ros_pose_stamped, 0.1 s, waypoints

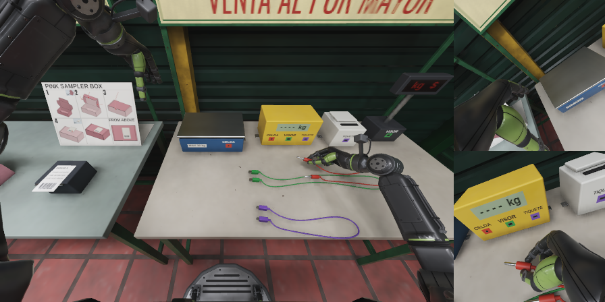R 526 -357 857, 19 75 -63, 91 -38 -18, 4, tips 15 34 124, 16 61 125, 7 45 63, -10 42 57, -22 42 52. L 545 220 1159, 0 0 -100, -100 0 0, 96, tips 15 12 123, 21 -106 124, 4 -106 125, -13 -107 122, -28 -104 102. Base. Camera 103 -1 1342, 70 0 -71, 0 -100 0
right_pose: {position: {x: 0.5255, y: -0.3566, z: 0.8570}, orientation: {x: -0.772, y: -0.470, z: -0.305, w: 0.300}}
right_gripper: {position: 0.0042}
right_thumb: {thumb_x: 0.0152, thumb_y: 0.0336, thumb_z: 0.1237}
right_index: {index_x: 0.0160, index_y: 0.0606, index_z: 0.1249}
right_middle: {middle_x: 0.0067, middle_y: 0.0450, middle_z: 0.0632}
right_ring: {ring_x: -0.0099, ring_y: 0.0424, ring_z: 0.0566}
right_little: {little_x: -0.0220, little_y: 0.0416, little_z: 0.0516}
left_pose: {position: {x: 0.5447, y: 0.2202, z: 1.1588}, orientation: {x: 0.707, y: -0.707, z: -0.001, w: 0.001}}
left_gripper: {position: 0.0960}
left_thumb: {thumb_x: 0.0151, thumb_y: 0.0120, thumb_z: 0.1231}
left_index: {index_x: 0.0211, index_y: -0.1056, index_z: 0.1242}
left_middle: {middle_x: 0.0040, middle_y: -0.1062, middle_z: 0.1253}
left_ring: {ring_x: -0.0125, ring_y: -0.1069, ring_z: 0.1215}
left_little: {little_x: -0.0281, little_y: -0.1044, little_z: 0.1022}
base: {forward: 0.0000, left: 0.0000, turn_left: 0.000}

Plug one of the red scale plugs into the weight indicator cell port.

right_pose: {position: {x: 0.5291, y: -0.3436, z: 0.8590}, orientation: {x: -0.800, y: -0.401, z: -0.313, w: 0.318}}
right_gripper: {position: 0.0000}
right_thumb: {thumb_x: 0.0161, thumb_y: 0.0395, thumb_z: 0.1221}
right_index: {index_x: 0.0171, index_y: 0.0553, index_z: 0.1237}
right_middle: {middle_x: 0.0066, middle_y: 0.0443, middle_z: 0.0629}
right_ring: {ring_x: -0.0099, ring_y: 0.0427, ring_z: 0.0566}
right_little: {little_x: -0.0218, little_y: 0.0416, little_z: 0.0523}
left_pose: {position: {x: 0.5451, y: 0.2208, z: 1.1585}, orientation: {x: 0.707, y: -0.707, z: -0.001, w: 0.001}}
base: {forward: 0.0003, left: 0.0005, turn_left: 0.000}
